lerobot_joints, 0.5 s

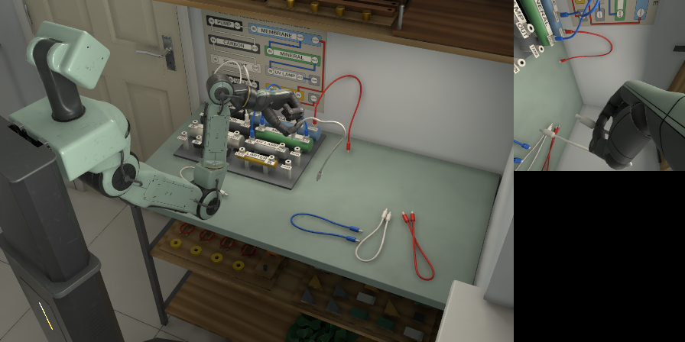R joints -2 36 129 -40 -106 -53, 614 -148 291, 8 -80 -59, 100 7 4, 0, tips 24 46 129, 25 61 130, 8 54 76, -13 52 67. Torso joints 532. Base. Camera -414 -946 1249, 55 52 -65, 66 -75 -4
{"j1.pos": -2.3, "j2.pos": 35.7, "j3.pos": 129.5, "j4.pos": -40.4, "j5.pos": -105.6, "j6.pos": -53.4, "grip.pos": 0, "thumb_x.pos": 23.8, "thumb_y.pos": 45.7, "thumb_z.pos": 128.9, "index_x.pos": 25.5, "index_y.pos": 61.1, "index_z.pos": 130.0, "middle_x.pos": 8.3, "middle_y.pos": 53.7, "middle_z.pos": 75.8, "ring_x.pos": -13.4, "ring_y.pos": 52.1, "ring_z.pos": 67.0, "t1.pos": 531.6, "forward.pos": 0.0, "left.pos": 0.0, "turn_left.pos": 0.0}

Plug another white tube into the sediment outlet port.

{"j1.pos": -23.0, "j2.pos": 35.4, "j3.pos": 129.5, "j4.pos": -66.4, "j5.pos": -97.3, "j6.pos": -61.5, "grip.pos": 0, "thumb_x.pos": 25.9, "thumb_y.pos": 69.7, "thumb_z.pos": 113.9, "index_x.pos": 30.6, "index_y.pos": 40.0, "index_z.pos": 114.0, "middle_x.pos": 8.3, "middle_y.pos": 53.4, "middle_z.pos": 76.1, "ring_x.pos": -13.4, "ring_y.pos": 52.1, "ring_z.pos": 66.9, "t1.pos": 531.6, "forward.pos": -0.2, "left.pos": 0.0, "turn_left.pos": 0.0}
